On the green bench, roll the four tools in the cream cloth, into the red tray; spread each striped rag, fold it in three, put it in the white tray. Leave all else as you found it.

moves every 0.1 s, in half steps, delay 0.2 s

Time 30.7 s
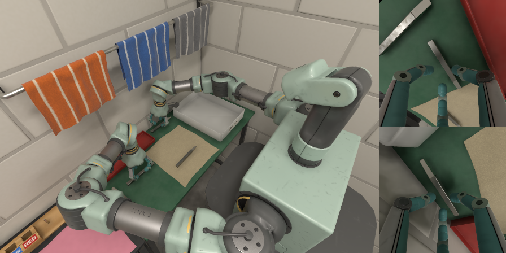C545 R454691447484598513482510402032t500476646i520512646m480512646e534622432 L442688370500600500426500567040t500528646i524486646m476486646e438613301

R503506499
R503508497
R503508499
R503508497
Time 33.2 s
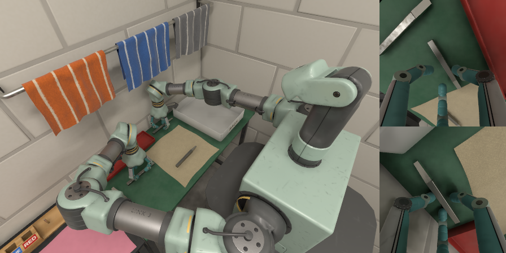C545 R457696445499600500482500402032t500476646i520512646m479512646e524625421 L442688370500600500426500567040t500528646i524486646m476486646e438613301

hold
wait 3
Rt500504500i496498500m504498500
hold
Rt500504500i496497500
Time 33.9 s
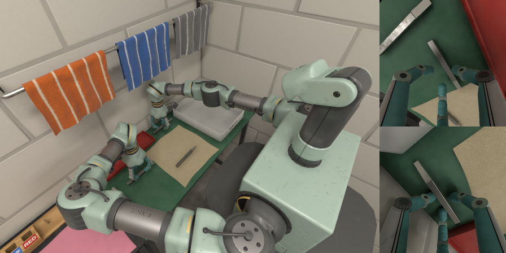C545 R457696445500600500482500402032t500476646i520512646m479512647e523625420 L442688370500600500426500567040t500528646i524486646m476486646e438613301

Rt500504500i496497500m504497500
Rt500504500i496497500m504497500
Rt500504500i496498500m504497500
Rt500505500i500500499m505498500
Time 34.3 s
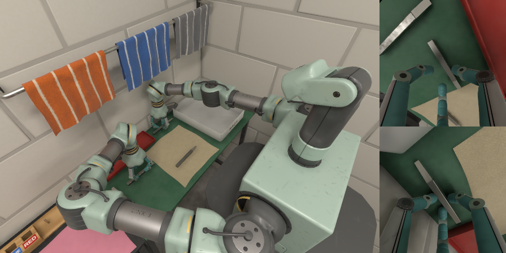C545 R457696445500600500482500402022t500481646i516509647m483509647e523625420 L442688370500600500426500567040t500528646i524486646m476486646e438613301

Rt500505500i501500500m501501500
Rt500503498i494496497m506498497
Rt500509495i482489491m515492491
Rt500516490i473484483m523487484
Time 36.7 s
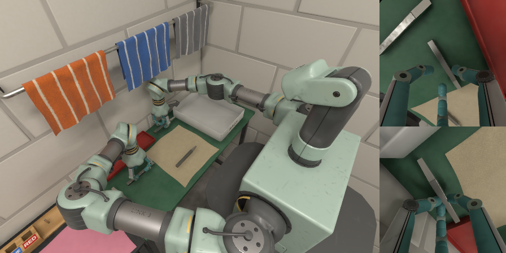C545 R460691443499600500482500402007t500490644i513510647m493498642e530620428 L442688370500600500426500567040t500528646i524486646m476486646e438613301

hold
hold
hold
hold
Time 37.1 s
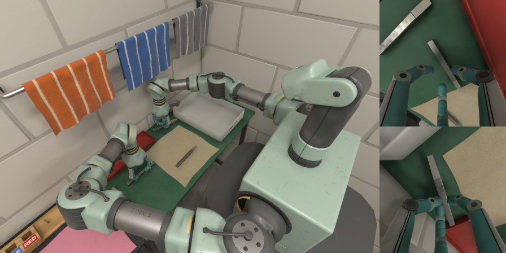C545 R460691442499600500482500402007t500490644i513510647m493498642e530620428 L442688370500600500426500567040t500528646i524486646m476486646e438613301

R506496496
hold
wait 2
R510494491500498500500
R517492481500496500500
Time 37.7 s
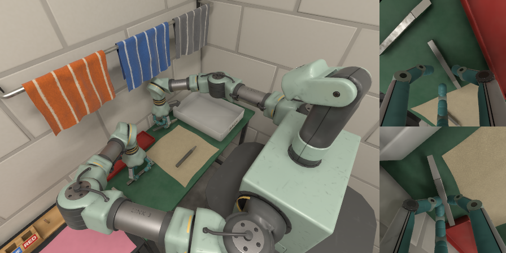C545 R461691442499600500482500402007t500490644i513510647m493498642e530620429 L442688370500600500426500567040t500528646i524486646m476486646e438613301

R527490468500494500500
R533488458500492500500
R539486449500490500500
R543486444500490500500
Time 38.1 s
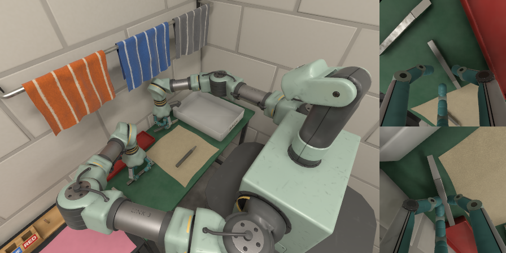C545 R463690439500600500484500401007t500490644i513510647m493498642e534619433 L442688370500600500426500567040t500528646i524486646m476486646e438613301

R543490440501488498500
R543492438501488498500
R542496435499488497500
R541496435498488499500
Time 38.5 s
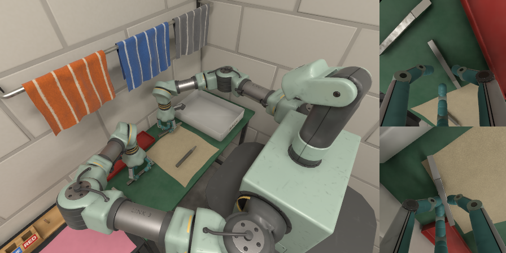C545 R470689430500600501491500400007t500490644i513510647m493498642e540618437 L442688370500600500426500567040t500528646i524486646m476486646e438613301

R539498434498488499500
R537496433500486500500
R537498433500486500500
R537498433500488500500
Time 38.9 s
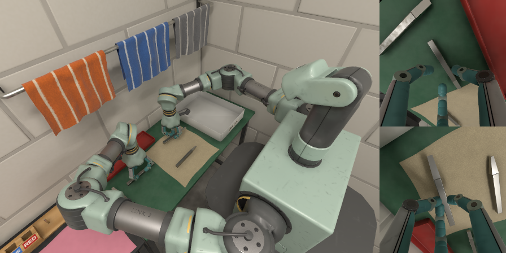C545 R477689417500600500499500400007t500490644i513510647m493498642e543618439 L442688370500600500426500567040t500528646i524486646m476486646e438613301

R537498433498488499500
R537498438498488499500
R535500443500490500500
R534502451500492500500
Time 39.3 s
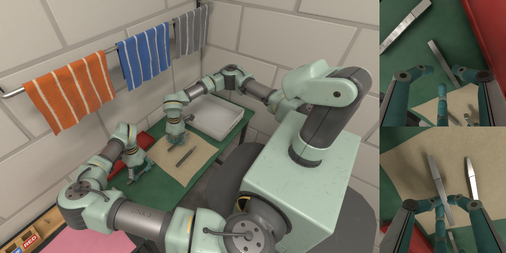C545 R482689407500600500506500400007t500490644i513510647m493498642e544619440 L442688370500600500426500567040t500528646i524486646m476486646e438613301

R528506460
R521508470
R513508484
R508504492
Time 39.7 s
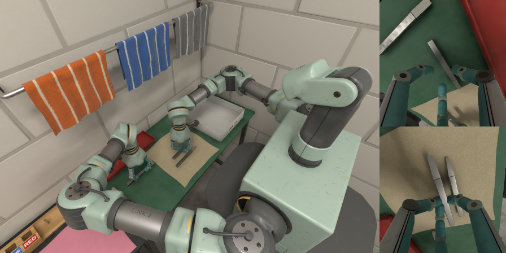C545 R487690399500600500510500401007t500490644i513510647m493498642e544620440 L442688370500600500426500567040t500528646i524486646m476486646e438613301

hold
hold
hold
hold
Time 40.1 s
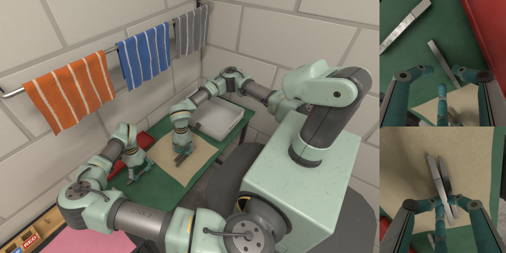C545 R488691398500600500510500401007t500490644i513510647m493498642e544621440 L442688370500600500426500567040t500528646i524486646m476486646e438613301

hold
R500496500
hold
R500496500
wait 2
R501500498
R501502498500498500500
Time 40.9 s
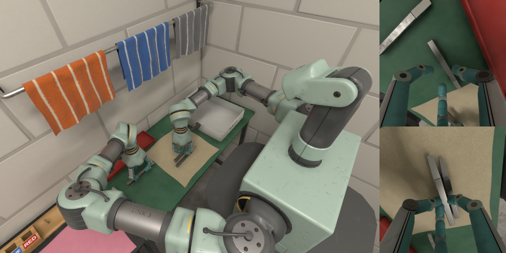C545 R488691398500600500510500401007t500490644i513510647m493498642e544621439 L442688370500600500426500567040t500528646i524486646m476486646e438613301

R501504498
R501504498
R501506498
R501506498
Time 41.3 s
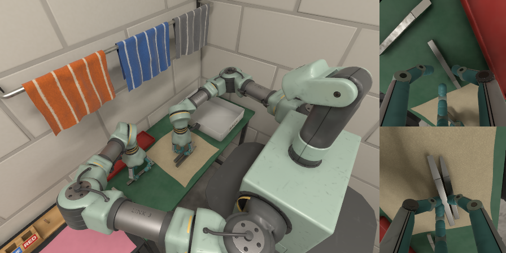C545 R488692398500600500511500401007t500490644i513510647m493498642e543622439 L442688370500600500426500567040t500528646i524486646m476486646e438613301

hold
hold
hold
Rt500507496i487490492m510498494
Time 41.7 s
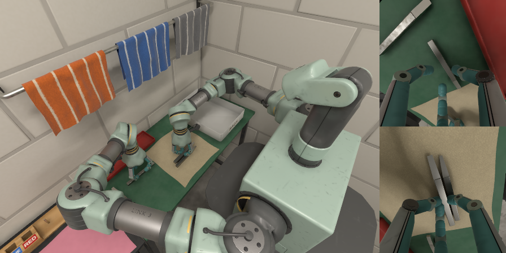C545 R487693398500600500511500401007t500489644i513510646m493497642e543622439 L442688370500600500426500567040t500528646i524486646m476486646e438613301

Rt500501500i499500500m501500500
R501498498t500499500i501501500m499501500
Rt500498500i502501500m498502500
Rt500497500i503502500m497502500
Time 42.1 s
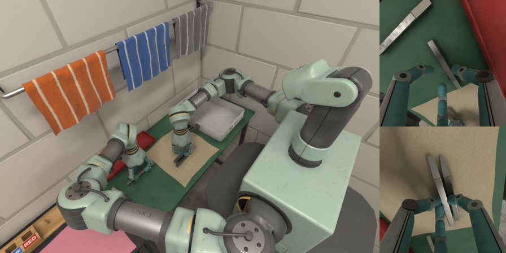C545 R487693398500600500511500401010t500488645i514511647m491498643e543622439 L442688370500600500426500567040t500528646i524486646m476486646e438613301

R503500499t500491501i507503500m490508502
Rt500491501i509503500m490510503
Rt500492501i509503500m491510503
Rt500496501i508502500m495508502
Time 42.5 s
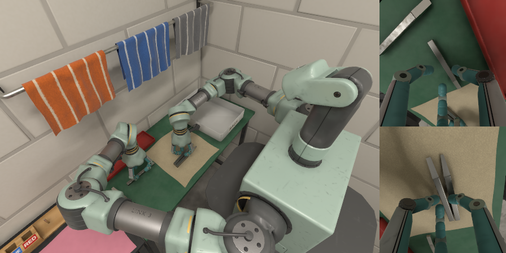C545 R487693397500600500511500401023t500480645i518512646m484504644e543622439 L442688370500600500426500567040t500528646i524486646m476486646e438613301

Rt500497501i506501501m497505502
hold
hold
Ri501500501m498502501
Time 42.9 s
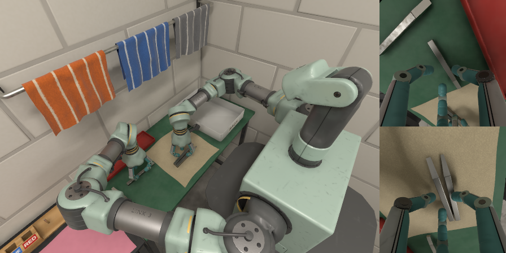C545 R487693398500600500511500401034t500476646i524514646m480511646e543622439 L442688370500600500426500567040t500528646i524486646m476486646e438613301

hold
Ri500500501m498502501
R503494499t500495500i504502501m493505501 L503498499
R503484499i505503501m492505501 L503500499
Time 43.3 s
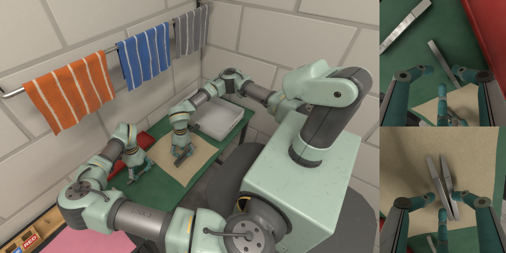C545 R487693398500600500511500401035t500475646i524513647m479512646e543622439 L442688370500600500426500567040t500528646i524486646m476486646e438613301

R503468499m492505500 L504502502
R504452502501500503500i500501500m498501500 L504504502
R508446506m501499499 L503504503500502500500
R515446511501504503500i498499499 L501506503
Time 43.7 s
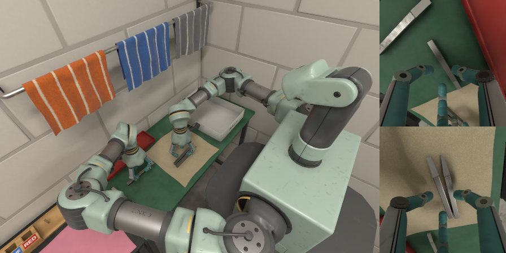C545 R487689398500600500511500401048t500470646i528516647m472517647e543620439 L442689370500600500426500567040t500528646i524486646m476486646e438614301

R527450518500506500500i498499499m502499500 L501508503
R542454529 L502508501
R556460537500506500500 L502508501
R566464543500506500500 L502508501
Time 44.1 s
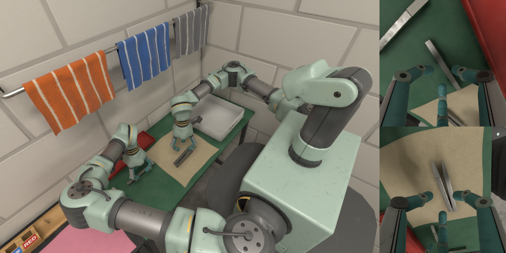C545 R491681401499600500508500400044t500470646i526515646m474515647e548614442 L442690371500600500427500568040t500528646i524486646m476486646e438615302

R569468547500508500500 L503508499
R571472547 L503508499
R570478545500506500500 L503508499
R566482543500508500500 L503510499
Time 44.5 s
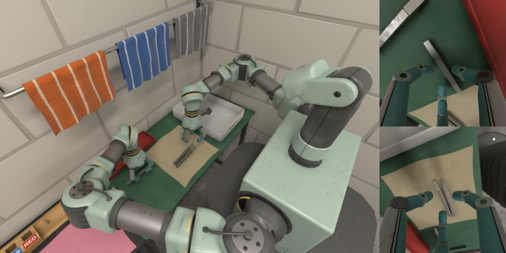C545 R502675408499600500505500400044t500470646i526515646m474515647e560611449 L442692371500600500426500568040t500528646i524486646m476486646e438616302

R563484542501510498500 L503510499
R563486542501510498500 L503510499
R562488539501508498500 L501508498
R558490537500508500500 L501508498
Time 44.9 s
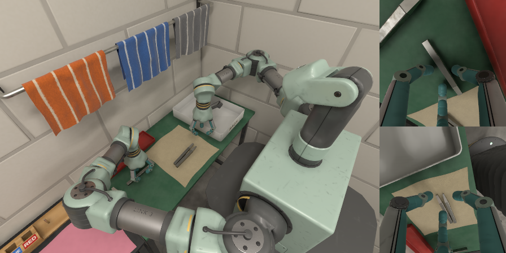C545 R513673416499600500500500400044t500470646i526515646m474515647e574609453 L442694371500600500426500568040t500528646i524486646m476486646e439617303

R550492532500506500500 L501506498
R541494526500506500500 L501504498
R528496516 L501502498
R517498507
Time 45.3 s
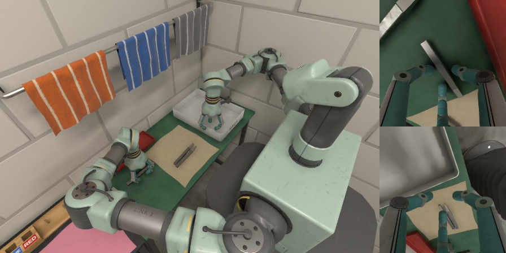C545 R522672422499600500495500400044t500470646i526515646m474515647e585609455 L442696371500600500426500568040t500528646i524486646m476486646e439618303

R506498500
hold
hold
hold
hold
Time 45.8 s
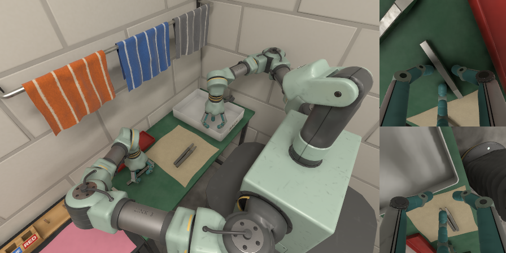C545 R524672423499600500495500400044t500470646i526515646m474515647e588609455 L442696371500600500426500568040t500528646i524486646m476486646e439618303

R499496497
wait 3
Lt500497500i498501500m502502500
Lt500496500i497502500m503502500
Lt500496500m503502500
Lt500496500i497502500m504502500
Lt500496500i497502500m504502500
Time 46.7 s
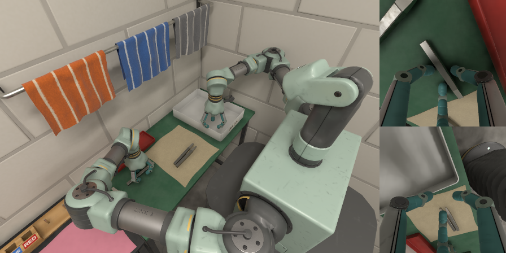C545 R524671423499600500495500400044t500470646i526515646m474515647e587609455 L442696371500600500426500568033t500524646i521487646m479488646e439618303

Lt500496500m504502500
Lt500496500i497502500m504502500
Lt500496500i497502500m504502500
Lt500496500m504502500
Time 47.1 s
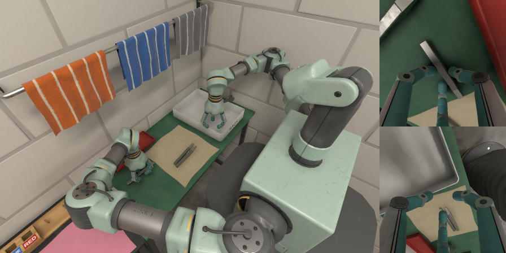C545 R524671423499600500495500400044t500470646i526515646m474515647e587609455 L442696371500600500426500568026t500520646i519489646m482490646e439618303

Lt500501500i497502500m504503500
Li497502500m504503500
Li497502501m504503500
Li496502500m499500500
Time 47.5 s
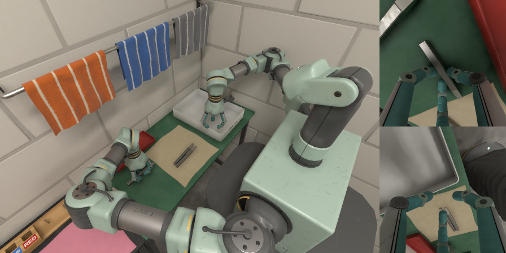C545 R524671423499600500495500400044t500470646i526515646m474515647e587609455 L442696371500600500426500568019t500520647i515491646m487492647e439618303

Li496502500
Li495503500
Lm499500500
Li496503500
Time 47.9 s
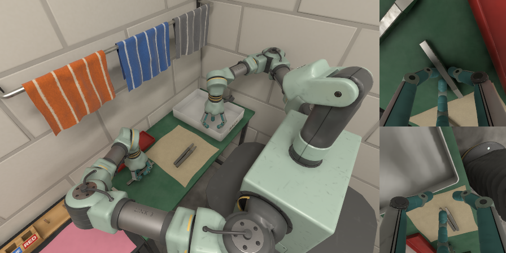C545 R524671423499600500495500400044t500470646i526515646m474515647e587609455 L442696371500600500426500568018t500520647i512493647m486492647e439618303

Li495504500
Li495504499
Li494504499
Lt500495498i495504496m505503497
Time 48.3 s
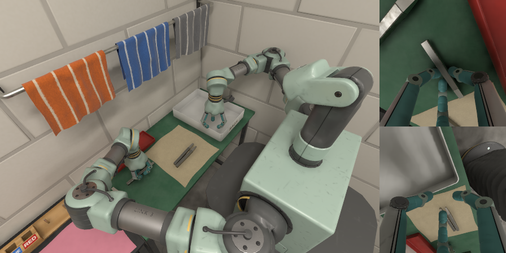C545 R524671423499600500495500400044t500470646i526515646m474515647e587609455 L442696371500600500426500568016t500521647i508495648m486492647e439618303

Lt500486494i486509490m515509491
Lt500479489i479514482m523513484
Lt500478488i479516481m521512485
Lt500479489i480516482m519512486
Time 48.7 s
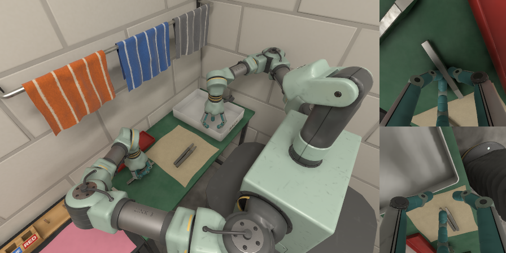C545 R524672423499600500495500400044t500470646i526515646m474515647e587609455 L442696371500600500426500568007t500519646i504495645m492495643e439618303

Li480516483
hold
Li481516483
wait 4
L502496496i481517483
hold
hold
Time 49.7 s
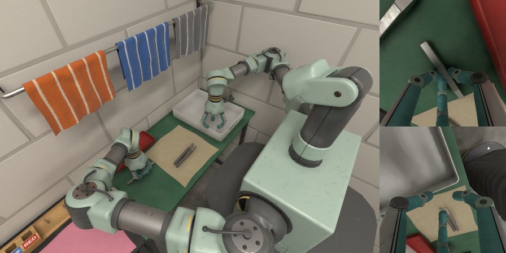C545 R524671423499600500495500400044t500470646i526515646m474515647e587609455 L442696371500600500426500568006t500519646i504495645m493495643e439618303

Li482518484
hold
hold
L501486498
L501476498
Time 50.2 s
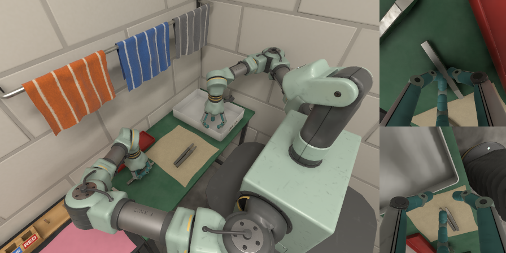C545 R524671423499600500495500400044t500470646i526515646m474515647e587609455 L442696371500600500426500568006t500519646i504496645m494495643e439618303

L501468498
L501468498
L501468498
L501470498i483519484
